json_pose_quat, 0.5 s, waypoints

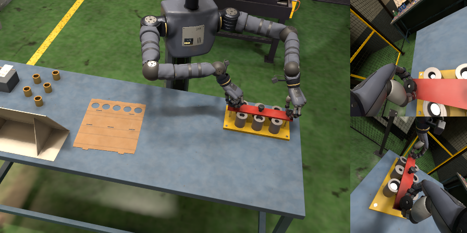R 508 104 118, 0 0 -100, 62 79 -1, 31, tips 14 23 124, 24 70 125, 5 68 125, -10 40 60, -21 39 54. L 636 364 118, -1 1 -100, -100 -10 1, 31, tips 16 -24 124, 24 -70 125, 4 -70 125, -9 -40 59, -21 -40 54. Base. Camera 1678 -592 1371, -66 22 -72, 27 96 5
{"right": {"position": [0.508, 0.104, 0.118], "rotation": [0.002, -0.327, -0.945, 0.002], "gripper": 0.031, "thumb": [0.014, 0.023, 0.124], "index": [0.024, 0.070, 0.125], "middle": [0.005, 0.068, 0.125], "ring": [-0.010, 0.040, 0.060], "little": [-0.021, 0.039, 0.054]}, "left": {"position": [0.636, 0.364, 0.118], "rotation": [0.002, -0.741, 0.672, 0.006], "gripper": 0.031, "thumb": [0.016, -0.024, 0.124], "index": [0.024, -0.070, 0.125], "middle": [0.004, -0.070, 0.125], "ring": [-0.009, -0.040, 0.059], "little": [-0.021, -0.040, 0.054]}, "base": [0.000, 0.000, 0.000]}

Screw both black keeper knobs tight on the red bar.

{"right": {"position": [0.509, 0.106, 0.119], "rotation": [-0.002, -0.682, -0.732, -0.001], "gripper": 0.016, "thumb": [0.020, 0.064, 0.107], "index": [0.021, 0.047, 0.117], "middle": [0.005, 0.049, 0.117], "ring": [-0.010, 0.041, 0.058], "little": [-0.021, 0.040, 0.052]}, "left": {"position": [0.637, 0.365, 0.119], "rotation": [0.002, -0.411, 0.912, 0.003], "gripper": 0.017, "thumb": [0.019, -0.064, 0.106], "index": [0.021, -0.047, 0.117], "middle": [0.005, -0.049, 0.116], "ring": [-0.010, -0.042, 0.056], "little": [-0.021, -0.042, 0.051]}}
